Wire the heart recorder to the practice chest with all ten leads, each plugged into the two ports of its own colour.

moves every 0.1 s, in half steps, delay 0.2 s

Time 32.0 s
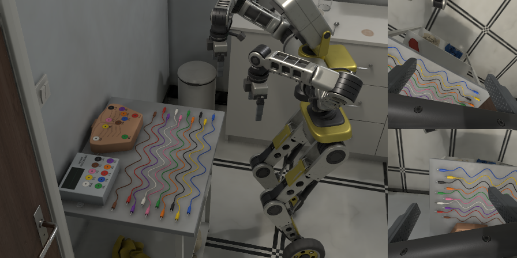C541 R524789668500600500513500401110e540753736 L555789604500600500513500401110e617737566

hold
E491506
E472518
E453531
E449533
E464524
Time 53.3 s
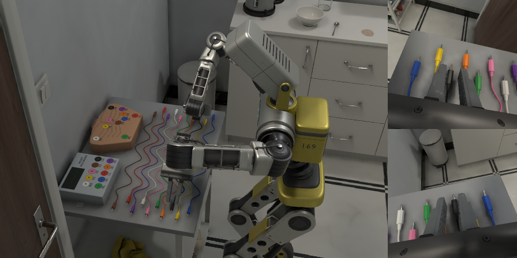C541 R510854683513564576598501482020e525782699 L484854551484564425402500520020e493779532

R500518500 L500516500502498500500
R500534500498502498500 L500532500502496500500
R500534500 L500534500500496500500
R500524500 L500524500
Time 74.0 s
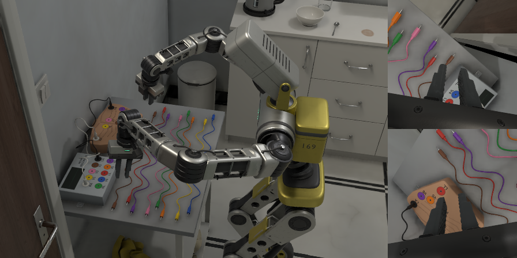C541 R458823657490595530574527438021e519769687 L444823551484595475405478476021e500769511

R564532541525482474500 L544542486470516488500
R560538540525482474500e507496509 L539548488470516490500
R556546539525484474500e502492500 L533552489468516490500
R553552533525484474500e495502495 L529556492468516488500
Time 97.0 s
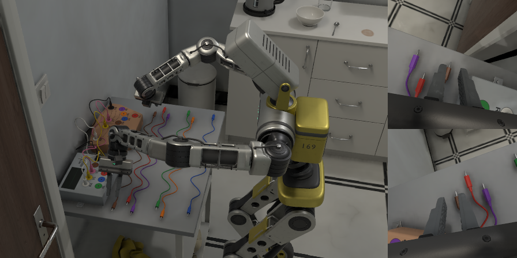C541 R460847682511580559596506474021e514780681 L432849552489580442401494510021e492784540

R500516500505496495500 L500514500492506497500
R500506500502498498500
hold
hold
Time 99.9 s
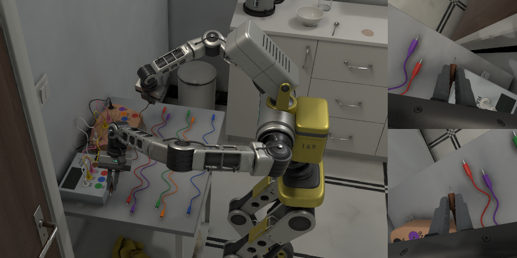C541 R458841680501593538589516458011e520775691 L431841555484592463403479492010e493777529

R475454477475516520500 L486456530530478514500
R470456476475516522500 L485460534528480514500e507484489
R468462474477516521500 L481464539528480514500e505486495
R466470471477516521500 L478470544530480514500e504492497
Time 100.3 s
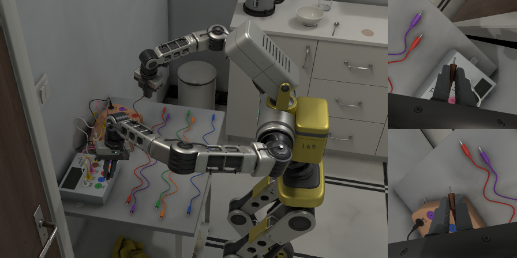C541 R453831676490597521580520444011e524772695 L428830560478596482408473471010e495773524

R461476467477514521500 L476478548530480514500
R459482465477514521500 L476484548531480516500
R458492463475516522500e500502500 L477492550531480516500
R456502464475516522500e498508500 L475502550530480514500
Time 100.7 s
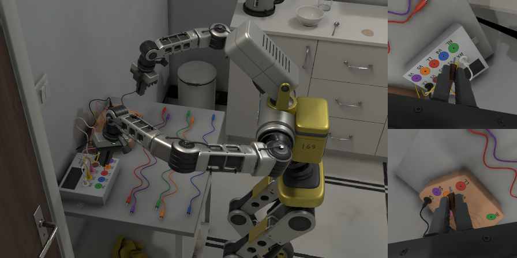C541 R446823670476597506569521431011e525771696 L424824570469595499417473451010e495771524

R457510466477516521500 L475512550530480514500
R459522467477516521500 L476520546530480514500
R463530469475516522500 L478528542530480514500
R466536475475516522500 L479534537531480516500
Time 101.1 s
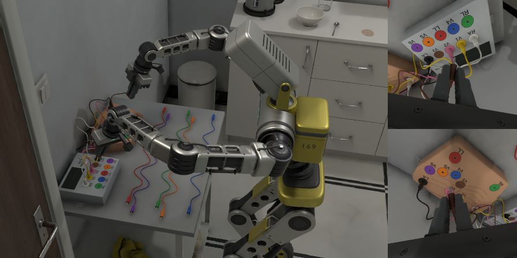C541 R436823662460592492557518420011e524774696 L418824581458590514429477433010e495774524

R471542480477516523500 L480542531529480516500
R475546483477516523500 L481548523528478514500
R480546489478514519500 L484546516528480512500
R485542492480512517500 L488542512526484512500
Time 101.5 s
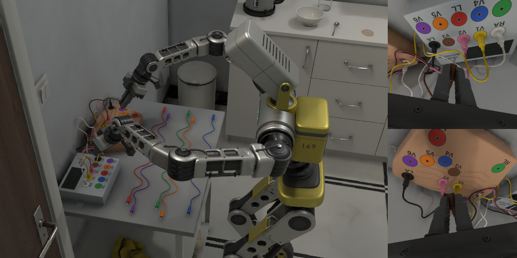C541 R429831656445581482544511411011e524781697 L414831589445580526442486420010e494780523

R489534495484510514500 L491534507520488511500e501524492
R494524499488508512500 L495526505515490506500e500516498
R496514501493504507500e500508502 L498514502508494503500
L498506500
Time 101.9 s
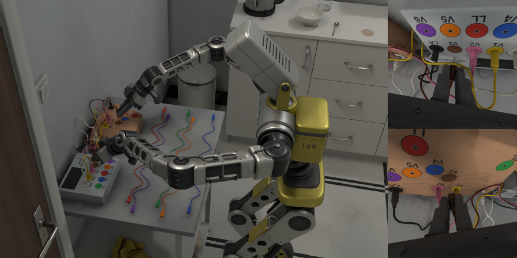C541 R425840654433570477535502406011e525788699 L411840592435569532454497411010e494787522

hold
L500500500
hold
L500500500497498494500
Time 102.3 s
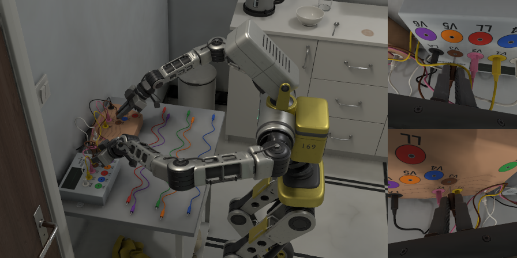C541 R425842654430567476533500406011e526789700 L410842592433567533456500410010e494788521

R500500498 L500500498492498483500
L500500500489500477500
L502500500489502479500
L502502500494500485500
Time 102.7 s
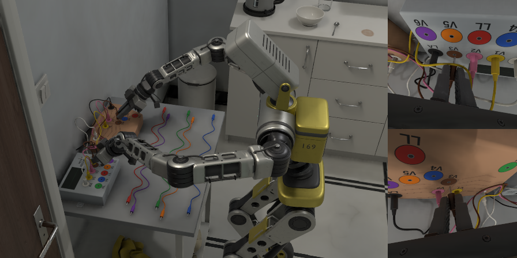C541 R425842654430567476533500406011e526789700 L410842592439573530457500410010e493787524

L500500500497500494500
hold
hold
L500500500506500511500
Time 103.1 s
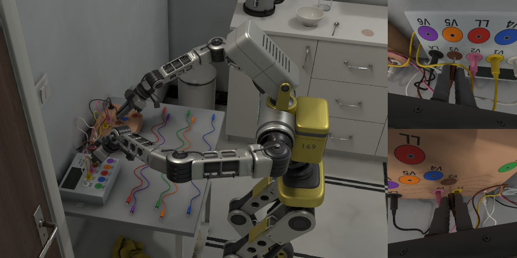C541 R425842654430567476533501406011e526789700 L411842592445579527456500410010e492787528

L500502500511500521500
L500502500511500521500e506496473
L500500500508500515500
L500498502
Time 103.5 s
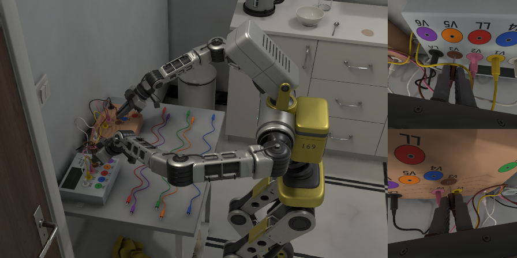C541 R425842654430567476533501406011e526789700 L411842592438572530456500410010e493787525

R500498500
L500500502500500502500
hold
L500500500500500500500
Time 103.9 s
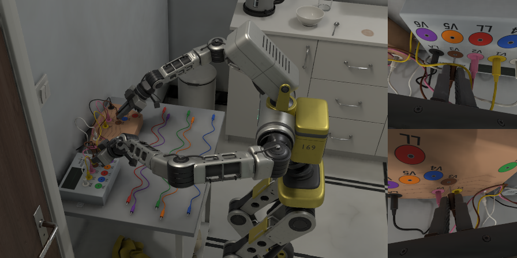C541 R425842654430567476533501406011e526790700 L410842592434568532456500410010e494787523

hold
L500500500
L500500500500500498500
L500502498494500487500
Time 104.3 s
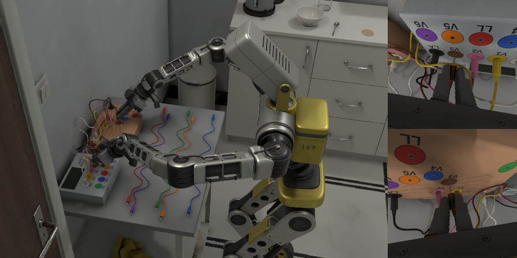C541 R425842654430567476533501406011e526790700 L410842592434568532456500410010e494787522

L500500498489500477500
L500498500489500477500
L500500502492500483500
L500502500495500491500
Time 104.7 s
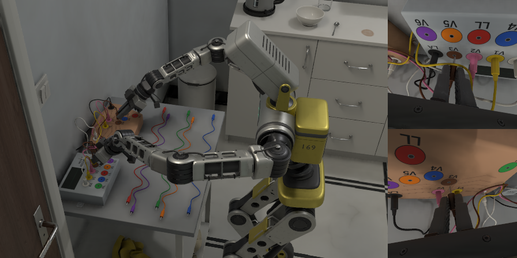C541 R425842654430567476533501406011e526790700 L410842592442576529456500410010e493786526

hold
hold
hold
R500506500 L498502500503500508500
R502512500 L496506503506500513500
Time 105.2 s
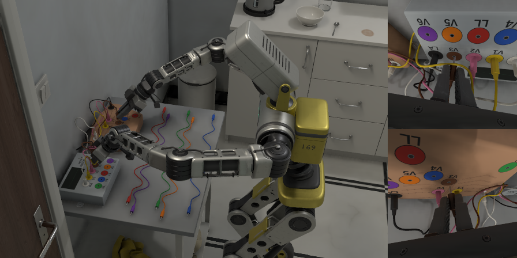C541 R425842654430567476533501406011e526790700 L410842592447581526456500410010e492786530

R502514500 L498510502505500509500
R500512500 L500510500
R500514500 L502512500
R502516500 L502516500
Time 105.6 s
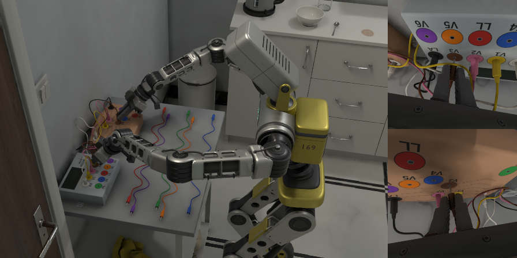C541 R425843654430567476533500406011e526791700 L410844592442576528456500410010e493786527

R502512500 L502516500
hold
hold
R502520500501500496500 L504522499497500494500
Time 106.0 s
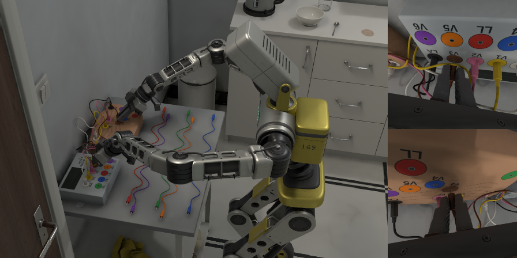C541 R425845654429567476533501406011e526792700 L410845592441575529456500410010e493787527

R502530500501500494500 L504532499
R504534501501500492500 L506542499497500492500
R504540501503500490500e495504491 L506550497494500489500e496512513
R506540501e497502494 L506552497
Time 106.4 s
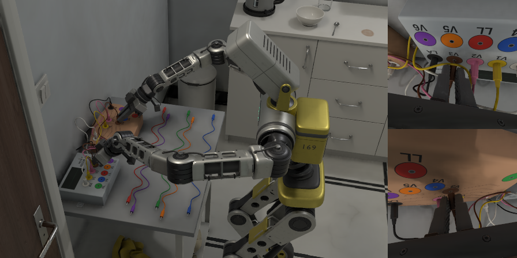C541 R425846654429567476533501406011e525792699 L410845592440575529456500410010e493788527

R504534501e495502495 L506550497
R504522501501500492500 L504540497495500491500
R502514500501500494500 L502530500497500492500
R500506500499500496500 L502520500497500494500
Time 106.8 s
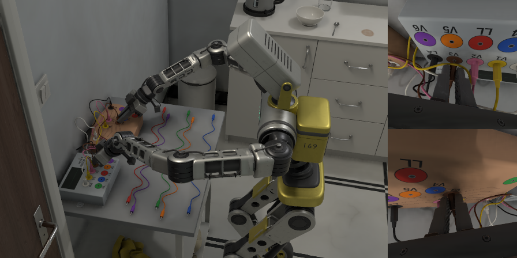C541 R425847654430567476533501406011e525792699 L410845592440575529457500410010e492787528

R500498500500500498500 L500512500
L500512500499500496500
hold
hold
